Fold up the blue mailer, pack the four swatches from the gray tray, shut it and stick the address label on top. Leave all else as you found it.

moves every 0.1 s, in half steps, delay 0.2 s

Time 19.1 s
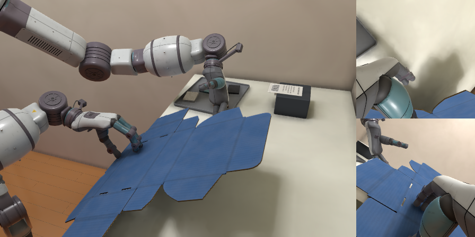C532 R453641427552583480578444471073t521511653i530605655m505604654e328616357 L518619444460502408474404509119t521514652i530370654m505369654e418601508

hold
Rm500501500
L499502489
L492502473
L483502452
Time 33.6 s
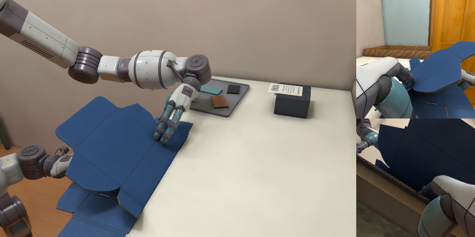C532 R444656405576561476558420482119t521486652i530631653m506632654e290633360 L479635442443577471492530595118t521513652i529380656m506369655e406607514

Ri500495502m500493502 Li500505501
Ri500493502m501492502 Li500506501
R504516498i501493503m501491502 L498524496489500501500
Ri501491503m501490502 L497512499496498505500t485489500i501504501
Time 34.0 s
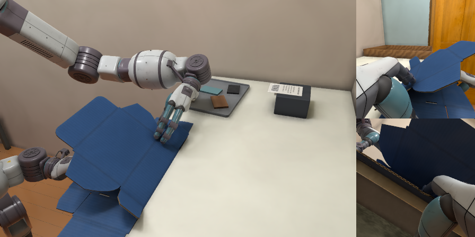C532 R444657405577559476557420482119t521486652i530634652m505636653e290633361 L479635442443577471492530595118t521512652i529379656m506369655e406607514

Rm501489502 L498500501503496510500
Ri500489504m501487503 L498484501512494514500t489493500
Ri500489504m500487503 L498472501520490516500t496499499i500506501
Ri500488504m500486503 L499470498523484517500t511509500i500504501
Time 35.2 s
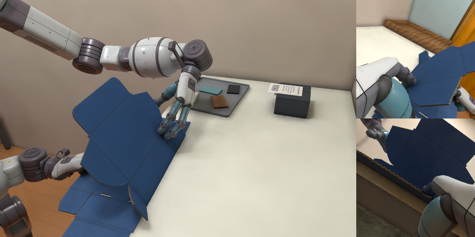C532 R445656405577559476556419483119t521486652i530631653m506632654e291633360 L479624440425563477464490593118t521513652i530380656m506369655e410600520

Ri500487504 L561516494496494505500i500494499
Rm500484501 L559522504500500488500i500493499
L549522514504504475500i500494498
L537518521504504466500
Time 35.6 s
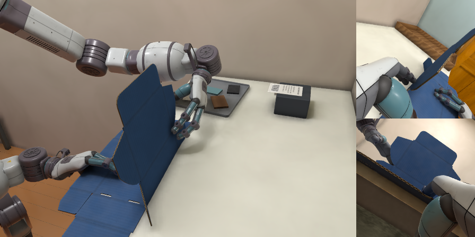C532 R445656405577559476556419483119t521486652i530630653m506632654e291633360 L487623438420551468457489590119t521514652i530378655m506369655e416600513

Rm500484501 L529516523505506463500
L522518524505506463500
L520518523505506463500
L513524523506506465500
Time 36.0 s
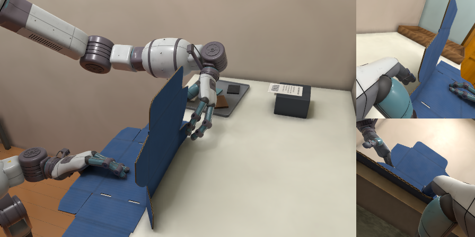C532 R445656405578558476556419483119t521486652i530630653m506631654e291632360 L496628442430565471458496591119t521514652i530374655m506369655e419596514

L511522519506506465500
L512522514505506463500
L515518506504506466500
L515514498503506473500
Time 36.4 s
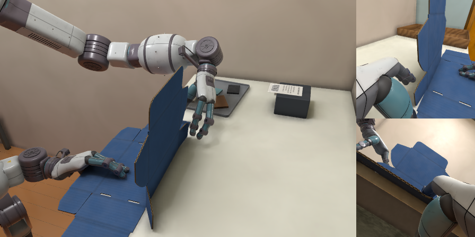C532 R445656405578558476556419483119t521486652i530630654m506631654e291632360 L501633447452585477463504593119t521514652i530375655m506369655e415597519

Ri500487503 L511510494503504480500
Rm499484501 L507506496503502489500
hold
Ri500487504 L503504501500500500500
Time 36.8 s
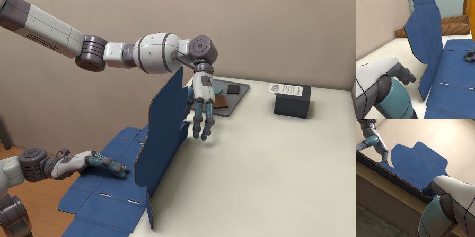C532 R445656405578558476556419483119t521486652i530630654m506631654e291632360 L504636448470593481468509594119t521514652i530375655m506369655e412598521

Rm500484502 L502504499
Ri500487504
hold
hold
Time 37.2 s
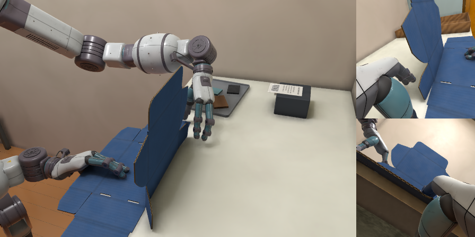C532 R445656406578558476556419483119t521486652i530630653m505630654e291633360 L504636448472594482469509595119t521514652i530375655m506369655e412598521

hold
L491504509500496500500
L479504521500494500500
L467504532503496496500
L461502537507500492500
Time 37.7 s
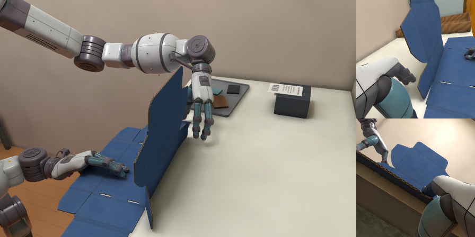C532 R445656405578558476556419483119t521486652i530629654m506630654e291632360 L503636449472594481467509594119t521514652i530375655m506369655e410598522

L458502532507506484500
Ri500488503 L460502522507512476500
L463500511507514471500i500494498
L466500505507514471500
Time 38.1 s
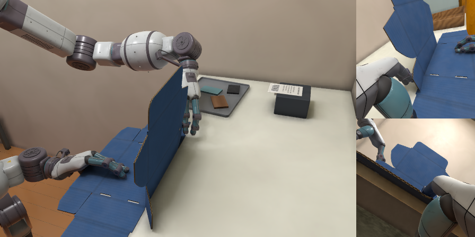C532 R445656406578558476556419483119t521486652i530629654m506630654e291632360 L495636456481597485469508595119t521514652i530374655m506369655e400600530

L468500495505516472500i501494498
Ri500490503m501486501 L471500489504516470500i501495498
L471502484504516470500
Ri501491502 L467504482502518471500
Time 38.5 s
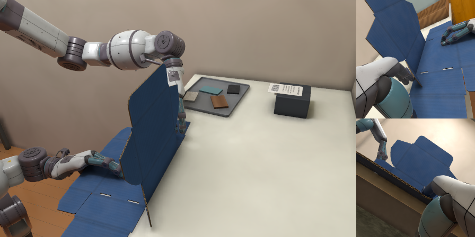C532 R445655406578558476556419483119t521486652i530628654m505629655e291632360 L488636457502600491482509598119t521514652i529371654m506369655e389602535

L464506476502518471500
L467508470503518473500i502495498
Rm500486501 L479510459500518475500i502494498
Ri500491502 L493510447496516477500i501496499
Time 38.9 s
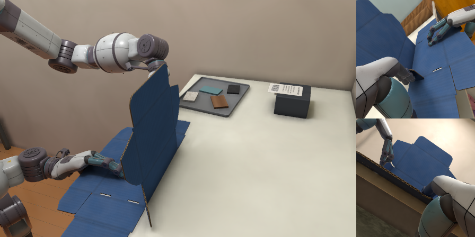C532 R445656405578558476556419483119t521486652i530628654m506630655e291632360 L481636453523597492496510599119t521514652i529372654m506369655e378605537

Rm500487501 L507510439498510483500i500499500
Ri500492502 L515508441499504489500
L520506454499502494500
Ri500492502 L521502468498502496500i499500500e517510477
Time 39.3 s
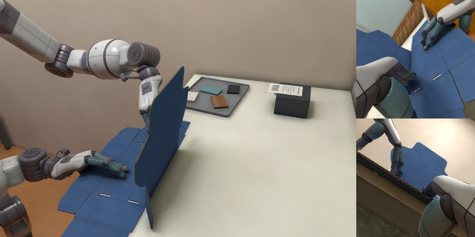C532 R445656406578558476556419483119t521486652i530628654m506630655e291633360 L481637441537592488507510599119t521514652i531369653m506370655e375609534

L514502483e510508485
Ri500493501
Ri500494501 L497502511m499498499
Ri500495501m500488502 L491498521501498502500
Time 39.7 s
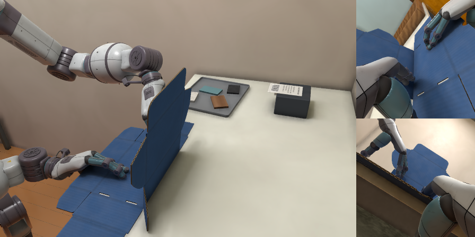C532 R445656405578558476556419483119t521486652i530629654m506630654e291632360 L484638435539591487509511599119t521514652i530370654m507370655e379610530

L486486528500498504500
Ri501496501 L485468531500500504500m499500500
Ri501497500 L488444525
L493430516
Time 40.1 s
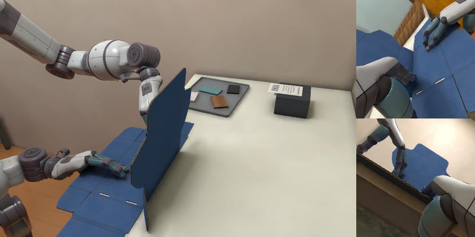C532 R445656405578558476556419483119t521486652i530629653m505630655e291633360 L481635440538592487508511599119t521514652i530370654m506369654e377610533

Ri501498500 L498436508e516484512
Ri501498500 L501454506e513490507
Ri501498500 L502476504m501501500
Ri501498500
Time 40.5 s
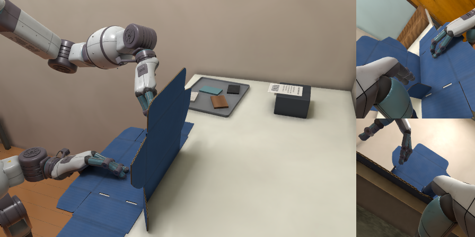C532 R445656405578558476556419483119t521486652i530630653m506631654e291633360 L479621444537592487508511599119t521514652i530370654m505369654e378605537

Ri501499500m501486501
Ri501499500
hold
Ri501499500m500485502
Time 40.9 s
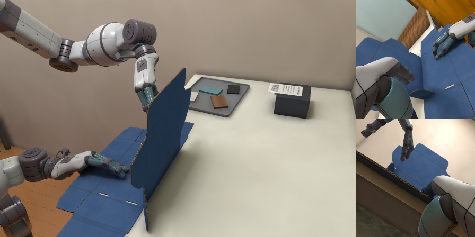C532 R445656405577558476556419483119t521486652i530631653m506631654e291633360 L479619444537592487508511599119t521514652i530370654m506370654e379605538

Ri501500499 L503502501501498502500
L507504508501492506500
Rm500484502 L510504518501486513500
Ri500500499 L513504527501480518500
L516506532503476521500
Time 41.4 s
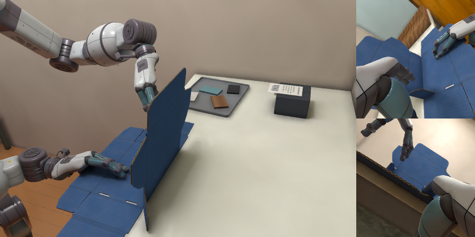C532 R445656405577559476556419483119t521486652i530631653m506632654e291633360 L479619444536592488506510599119t521514652i530370654m506370654e379604538

Rm501483502 L516512532503474521500
Ri501501499 L515522526503474521500
L515536519501474522500
Ri501501499 L516548512502476524500
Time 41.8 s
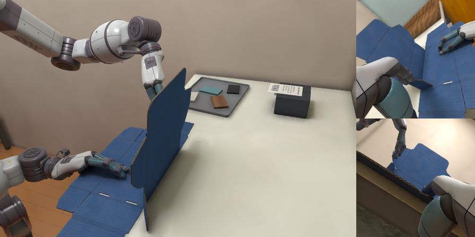C532 R445656405577559476556419483119t521486652i530632653m506632654e291633360 L481621451523597495487509599119t521514652i530370654m506370654e381603538

Rm500482502 L516562507504476523500
L514566504503476519500e500516479
Ri500501499 L510562501502484512500
Rm500481503 L504552500501492506500
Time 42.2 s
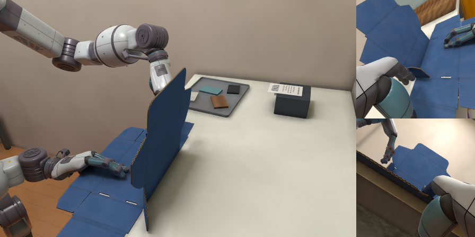C532 R445656405577559476556419483119t521486652i530632653m506632654e291633360 L483630455506600499468503595119t521514652i530370654m506370654e383604537

L503538501
Ri501502498 L503524501500498500500
L503518501m499500501
R502520499m501480502
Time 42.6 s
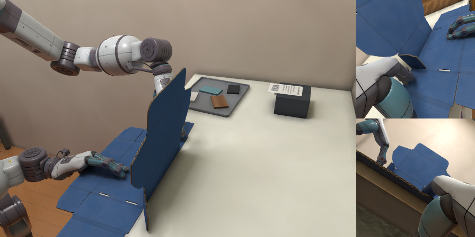C532 R445656405577559476556419483119t521486652i530632653m506632654e291632360 L484640455500600500460500592119t521514652i530370654m506370654e381607534

hold
Rm501479502 Lt500499500m498499502
R500520500 L501516502
R492520502 L491516505
R482520505504498507500m500478502 L482516508t501499501
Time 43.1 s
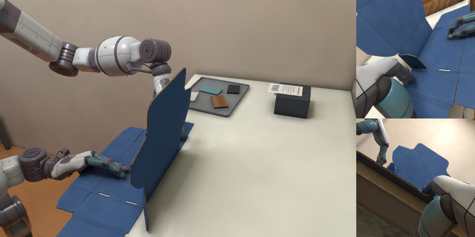C532 R445656405577559476556419483119t521486652i530632652m506632654e291632360 L484641455501600499460502591119t521515652i530370654m507370654e380607533

R478520505 L475516509505498504500m499501501
R480520504502496508500e484502488 L475516509t504500500
R489520504m500477501e492500490 Lt504501500m499502501
Lt504502500
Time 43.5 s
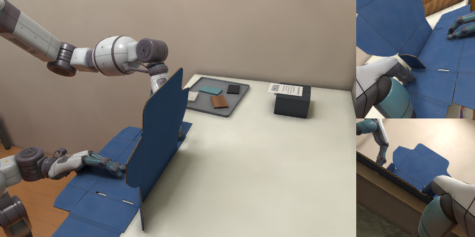C532 R442656406577559476556419483119t521486652i530632652m506632654e288633360 L481641456502600498459502591119t519513652i530370654m505368655e377608535

R500520500503500505500i500502498 L501516502503498505500t504502500
Lm499502501
Lt505502500m499502501
Rt501505502i501503498m501477502
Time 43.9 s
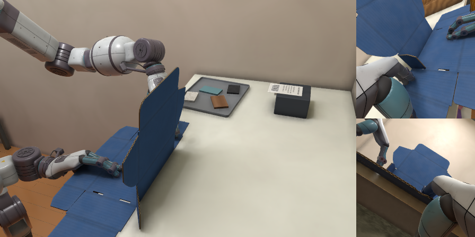C532 R440656407578559477557419484119t521486652i530632653m505631654e287633359 L479641457502600498459502591119t520513652i530370654m506369655e375608535

Rt503512502
Rt504525504 Lt505502500m499503501
Rt503531505 Lt506502500
Rt502531504
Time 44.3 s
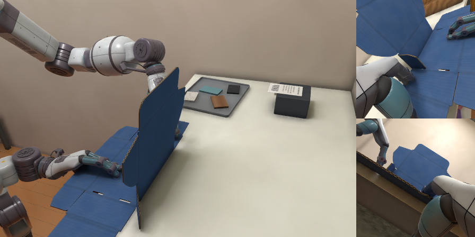C532 R440656407578559477556419484119t523492653i530632653m506631654e287633359 L479641457501600498459502591119t520513652i530370654m506369655e375608535

hold
Rt502519500
Rt503520498
Rt503518497
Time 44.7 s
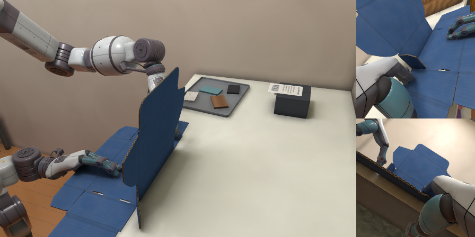C532 R440656407578559477556419484084t526527658i530632653m506631654e287633359 L479641457501600498459502591119t522514652i530370654m506370654e375608535

Rt501509498
Rt501506498
Rt501506498
Rt501506498
Rt501506498
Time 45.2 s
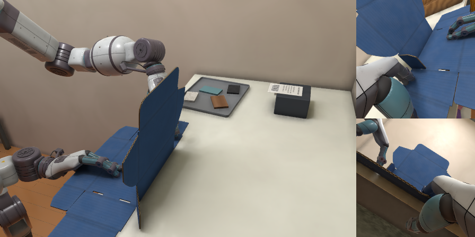C532 R440656407578559477556419484065t529546655i530632653m506631654e287633359 L479641457501600498459502591119t522514652i530370654m506370654e375608535

R500518500505504513500t500505498
R499512503508508518500t500504498 Lt504500500
R497504504510510526500t500504498i500503498
R496498502511512533500t501503498
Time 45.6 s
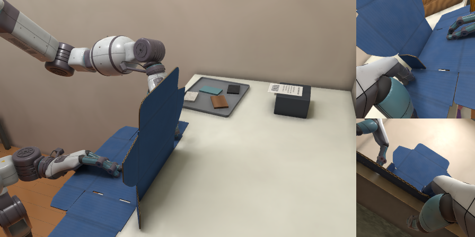C532 R440656407577560477557420483058t530553653i530632653m506631654e287633359 L479641457501600498459502591119t522514652i530370654m506370654e375608535

R496494500514510538500t500501499
R496494500515506540500t498499499e518500513
R497494499518504540500t496498499 Lt506501500
R499492498519504542500t496499499 Lt504501500
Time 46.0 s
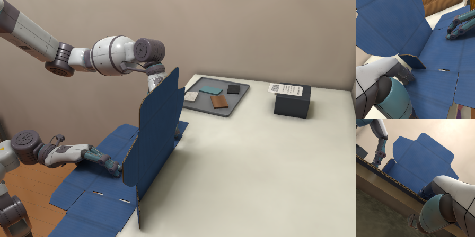C532 R439653408563573476569432475053t530556651i530631653m508629654e287634365 L479641457501600498459502591119t522514652i530370654m506369654e375608535

R499492498517504543500t496504497 Lt504500500
R502492499517502543500t498510495e550488509 Lt504500500
R504494498518502545500e557486507 L501510502t505500500
R504494498520502544500e567480497 L501498502
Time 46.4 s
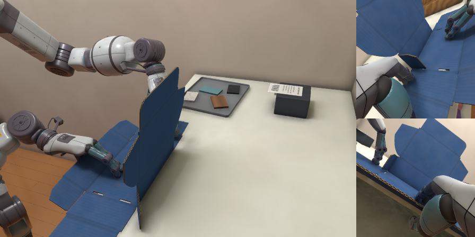C532 R438649408544588483582453469055t525554650i530630653m508629654e293633365 L479641457501600498459502591119t523514652i530370654m506369654e375608535

R505494497520502544500e576470481 L501488502m499503500
R506494494519502547500i500501500e583460472 L503480501t498500500m500503500
R506494494520502548500t501507497e586454473 L493458508t495499500m501499499
R508496493520502548500m500482502e585452476 L479434521
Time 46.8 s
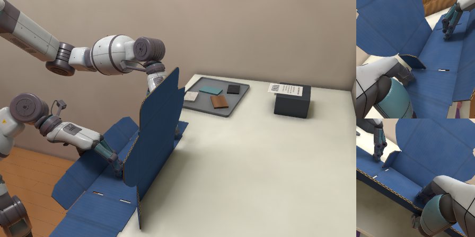C532 R438644408523597491591476465051t524558648i530630653m507627654e306629363 L478639457500600499459501591119t527514652i530370654m505371655e376607536

R508496493520502548500t501512494e583450477 L462426535t497500500m501498500
R509496495522502547500t501515493e581448481 L448436542
R509498495520502544500e572448481 L431456540t499500500m500499500
R507502496517502539500e558452481 L418474534501502502500
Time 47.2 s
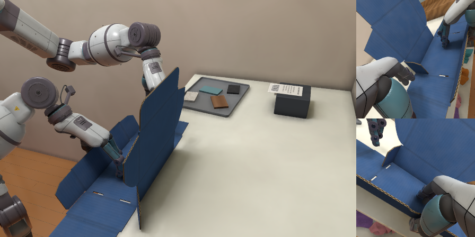C532 R439639408498600500593501464057t524551651i530631653m507626653e322619356 L474627461500600500458500591119t522514652i530370654m506371654e374604540

R503506496514502529500e539468488 L407488531
L404494525
L402498525
L403500524501502502500e395498505
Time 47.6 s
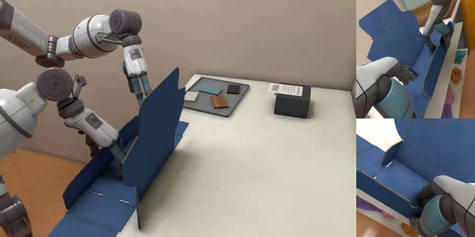C532 R440636407481598506591520465053t524553650i530631653m507621654e334610351 L460620468501600500459500591119t521514652i530370654m506370654e358603546

R496514497506500511500 L416500521
L436500517499502503500
L462502510
hold
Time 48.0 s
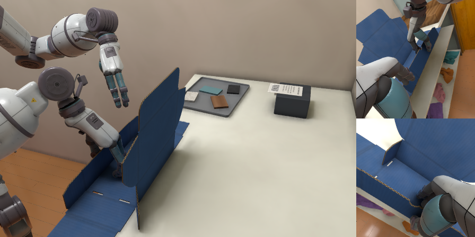C532 R440636407479597508591523465048t524555649i530632653m507615654e334609351 L439619474501600500459500591119t521514652i530370654m506370654e337602547

hold
hold
R497514499
Rm500496502
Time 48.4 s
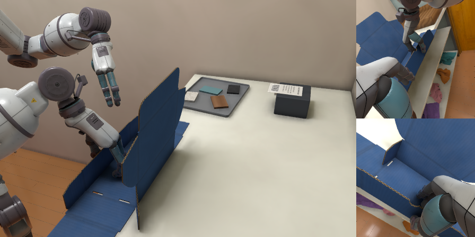C532 R440636407478597508591523465048t524555649i530632653m507614654e334609351 L432618476500600500460500592119t521514652i530370654m506370654e331601547

hold
hold
R496520500501502502500e494502494 L506524499
R491524500500502496500e488502482 L515550498
R489524501499500494500e484500475 L523576496
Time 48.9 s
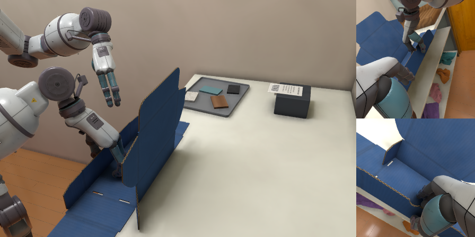C532 R440636407478597508591523465047t524556649i530632653m507614655e334609351 L432619475500600500460500592119t521514652i530370654m506370654e331601547

R491526500499500494500e486500475 L532584492
R493524499e491502487 L543564483
R497522499503502505500e495502498 L554534474
L560514472
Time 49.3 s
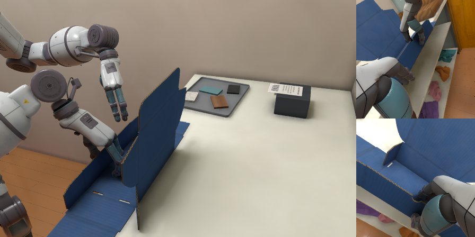C532 R439637408489599504593512464043t524560647i530631653m507615655e332609346 L437634474499600500460500592119t521514652i530370654m506370654e331605544

L560506472
L556500465502500499500e567514486
L554498457503498501500e567516481
L549498452505494502500e568514478
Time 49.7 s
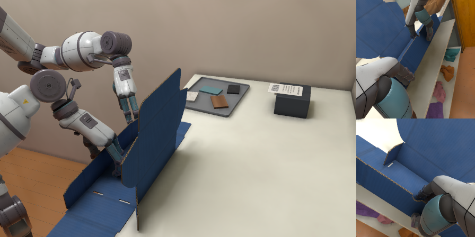C532 R439637408489599504593512464042t524561646i530631653m506616655e332608345 L449637468499600500460499592119t521514652i530370654m506370655e344608541

L543496449506492503500
L525496443508488502500
L507498439509484504500m500498500
L485498440510482506500
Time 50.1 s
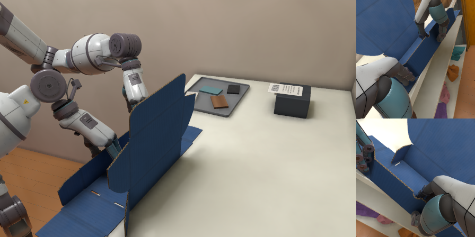C532 R439638407489599504592511464039t526564645i530631653m505615655e332609345 L459637458497600504456495590119t521514652i530370654m506371655e359611537

L466500443510478506500i502495499
L451502452508476507500i504494498e485524469
R497518504 L445504459506478506500i504493498m500501500e474526469
L449502469505482504500i505493498
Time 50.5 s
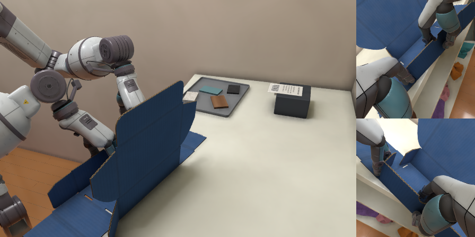C532 R439638407489599503592512463035t524565645i530631653m505608655e332609345 L455636447492599511442486580119t521513652i526374654m506369655e365614532

L459502479504488503500i506492498
L477502488
L493502495i507495499
L510502501498510501500i507496499
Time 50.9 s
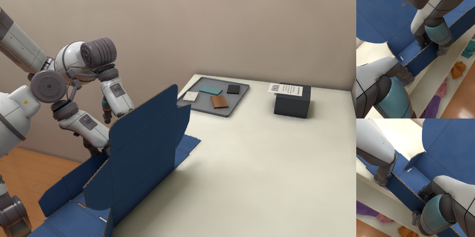C532 R438638407488599504592513463033t524566644i530631653m505606654e332608345 L445636442489599513431483570119t521514652i527370653m506370655e359618526

L521500505498516501500i508496499
L530486509498518501500m500499499
L535466510497518499500i505496499
L524438507
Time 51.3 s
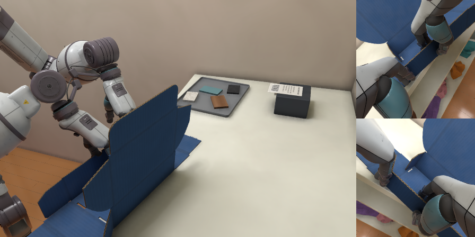C532 R439638407488599504592513463033t525566644i530631653m505607654e332608345 L447636443489599513434483573119t521513652i531370653m506370655e361618527

L508422502497506499500
L502426499m500500501e539490501
L500444500i500497499e533492498
L500470500i499497499e520496498
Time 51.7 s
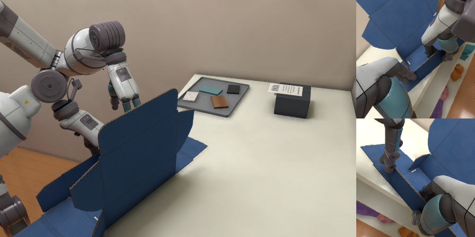C532 R439638407488599504592512463033t525566644i530631653m506608654e332608345 L452622444491599512440484578119t521513652i534370654m506369654e370613530

Li496502501e506498499
Li496503501
L503502501i497503501
hold
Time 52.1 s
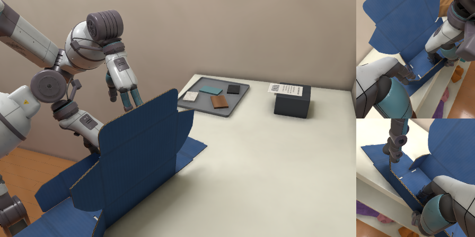C532 R439638407488599504592512463035t525565645i530631653m506608654e332609345 L452617444491599512440485578119t521513652i533367653m506369655e375613530

hold
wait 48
L525502491498508501500
L552504483497516499500
L579508474495522498500
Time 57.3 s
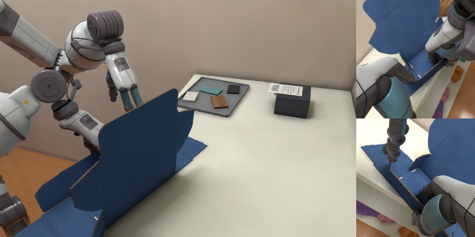C532 R439638407488599504592512463035t525565645i530631653m506608654e332609345 L452617444491599512440485579119t521514652i530370653m506369655e375613530

L596508467492528498500
L603508463491532496500e582480471
L603510463491532496500e581480464
L598520466491532496500e572480465
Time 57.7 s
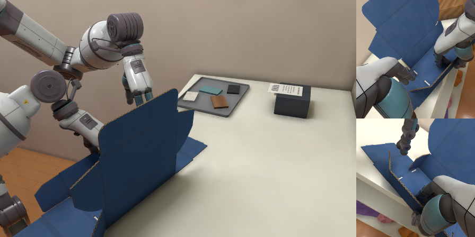C532 R439638407488599504592512463035t525564645i530631653m506608655e332609345 L467618439493599510453488588119t521514652i530370654m506369655e388609527

L589534471491534496500e560484467
L562566484490534494500e529498475
L534592495492530493500e500512484
L513590499494520497500e486518487
